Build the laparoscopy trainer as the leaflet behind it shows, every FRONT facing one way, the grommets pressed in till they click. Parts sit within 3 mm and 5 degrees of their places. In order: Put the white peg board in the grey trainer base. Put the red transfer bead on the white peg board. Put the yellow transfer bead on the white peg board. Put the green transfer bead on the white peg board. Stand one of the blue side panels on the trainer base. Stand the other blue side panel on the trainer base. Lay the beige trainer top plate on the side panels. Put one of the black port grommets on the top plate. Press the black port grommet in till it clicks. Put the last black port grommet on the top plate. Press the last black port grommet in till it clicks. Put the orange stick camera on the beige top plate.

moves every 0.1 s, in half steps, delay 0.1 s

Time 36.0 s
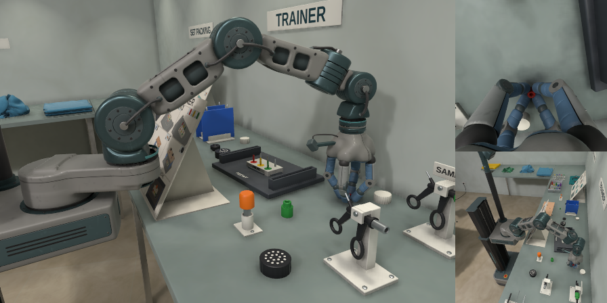C517 R567591445500600500559500581011t500485657i516500658m500516658r484500657e501499433

Rm500488494
hold
hold
R499474502
R495450506
R474440534500494500500
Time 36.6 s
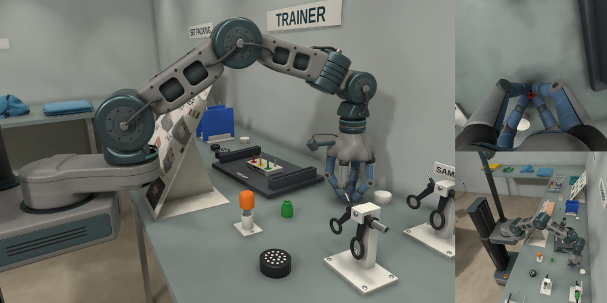C517 R567587446500600500559500581010t500485657i515500657m500515658r485500657e499497433

R449446566500488500500
R433454590500484500500
R427460593499484502500
R427466593499484502500
R424466594499484502500
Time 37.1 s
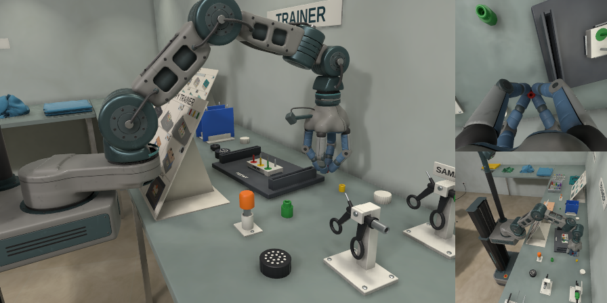C517 R555576462501600500550499586010t500485657i515500657m500515658r485500657e490487440

R420464590500484500500
R414464584502482501500
R411464576501482503500
R406462572499482502500e446474514
R407462570499482502500
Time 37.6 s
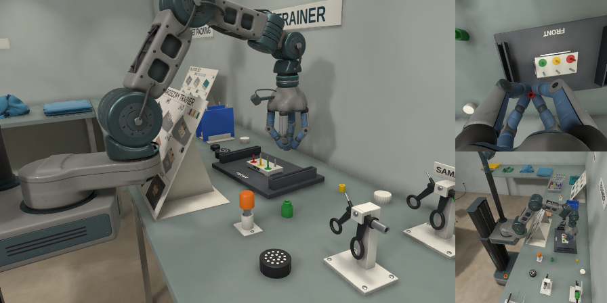C517 R534567485501600500537499593010t500485657i515500657m500515658r485500657e475478449

R413466564500484500500
R430474552501488503500
R449480540501490503500
R475490519
hold
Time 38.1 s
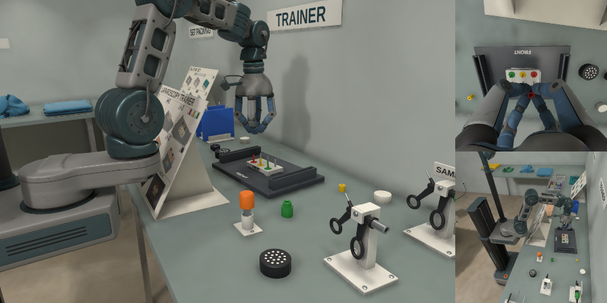C517 R513559501500600500524500597010t500485657i515500657m500515658r485500657e463473452

R500500500
hold
hold
R501524498
R501548498501500498500
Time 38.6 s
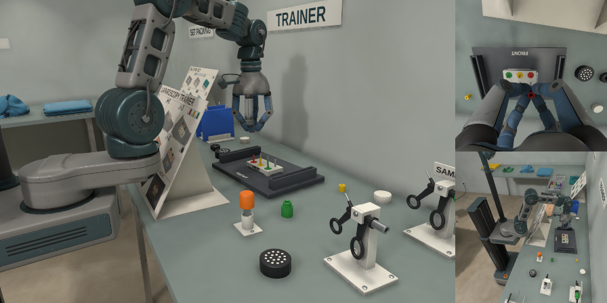C517 R513559501500600500524500597010t500485657i515500657m500515658r485500657e464473452

R501564498503500499500
R501562498
R501552498
R500538500501500498500
R500520500
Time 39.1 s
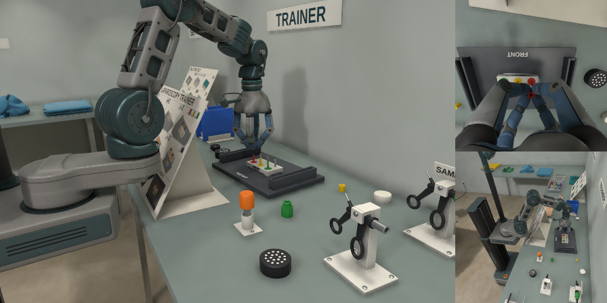C517 R513574500500600501524499597010t500485657i515500657m500515658r485500657e467475455

hold
R500500500
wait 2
R499502502
R499506502
R499510502
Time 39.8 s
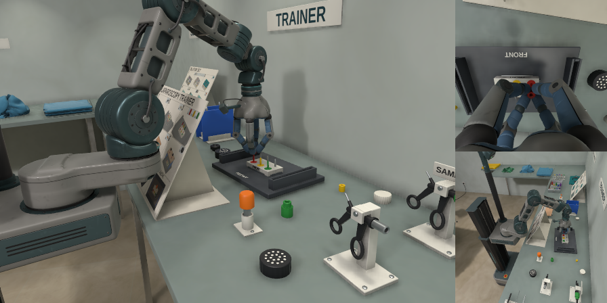C517 R513576501501600502524498597010t500485657i515500657m500515658r485500657e467476455

R500510500
R500510500502500501500
R500510500
R500510500
R500510500
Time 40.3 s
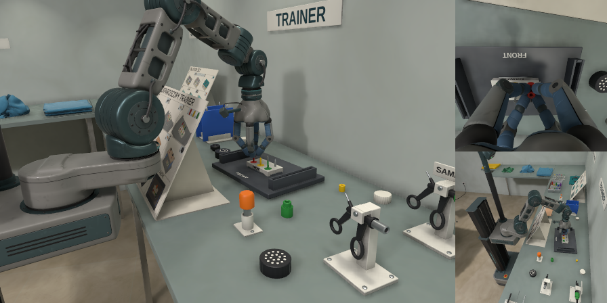C517 R513578501500600502524498597010t500485657i515500657m500515658r485500657e468476456

R500510500
R500510500
R500510500
R500510500
R500510500
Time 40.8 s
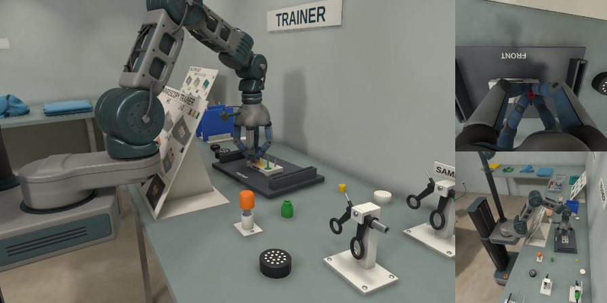C517 R513581501500600502524498597010t500485657i515500657m500515658r485500657e469477457

R500510500
R500508500
Rt500506497m500488493r509500496
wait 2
Rt500503499i495500497m500494497r504500498
Rt500500501i501500500m500500501r500500499
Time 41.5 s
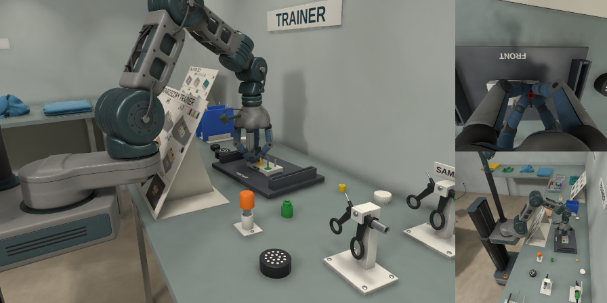C517 R513582501500600502524498597011t500485657i515500657m500515657r485500657e470478457

Rt500498500i502500500m500502500r498500500
Rt500496500i504500500m500504500r496500500
Rt500497499
Rr498500500
Rt500499500
Rt500499500
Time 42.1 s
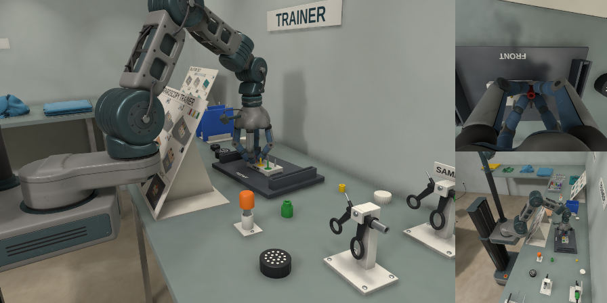C517 R513583501500600502524498597020t500481657i519500657m500520658r481500657e470478457

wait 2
R501474498
R507450495500502500500t500494500i506500500m500506500r494500500
R538448472500504500500
R572462449497504501500
R595476431497506501500
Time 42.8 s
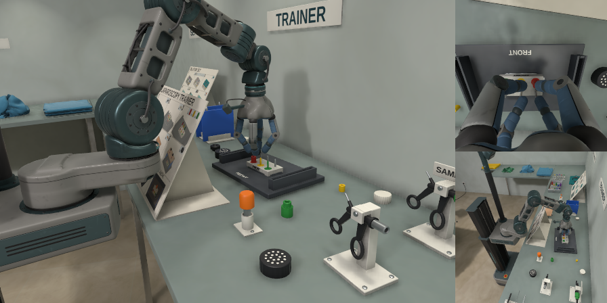C517 R520574495500600502526498597030t500475657i525500657m500525658r476500657e470476453

R599484426500506500500
R601488427500506500500
R602488425498506499500
R601488427498508499500
R601488427498508499500
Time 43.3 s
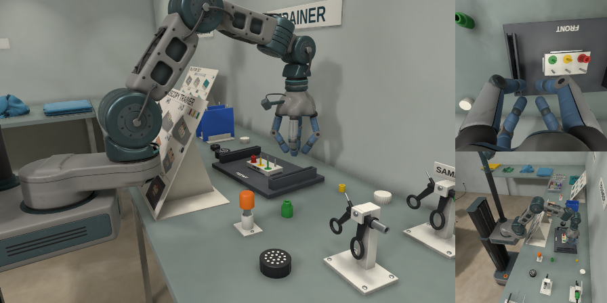C517 R546570476500600501531499595032t500475657i525500657m500526658r475500657e484483446

R600488429498506499500
R594490432498506499500
R573492447
R554494462498504499500
R529496483
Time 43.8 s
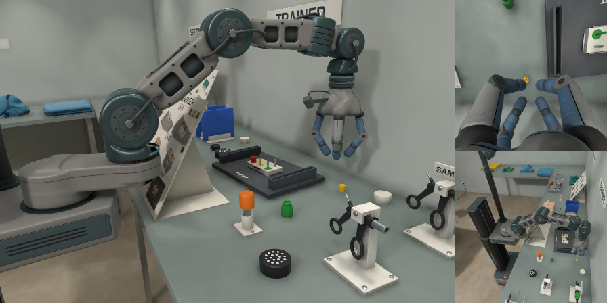C517 R567567460499600500536500593032t500475657i525500657m500526658r475500657e498497441

R511498496
R502498501501500498500
hold
R500500500
hold
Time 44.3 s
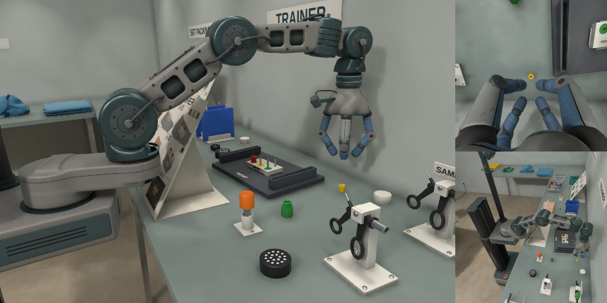C517 R568567460500600500536500593032t500475657i525500657m500526658r475500657e499498441

R499512502
R498538499
R498562499
R498576499501500498500
R499574502
